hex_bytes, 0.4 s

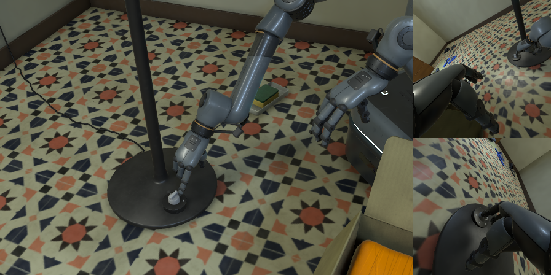R -101 955 981, -16 98 12, -58 1 -82, 71, tips 17 -13 122, 29 105 124, 6 44 75, -13 40 67. L 250 652 807, 0 100 0, 94 0 35, 96, tips 17 13 122, 29 -106 123, 6 -107 125, -18 -107 121. Camera 1026, -4 64 77, 100 6 0

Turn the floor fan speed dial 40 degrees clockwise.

7E17FC80580080080042E800800800800800800800800800800800800800800800800800800000800800800800800800800800800800800800
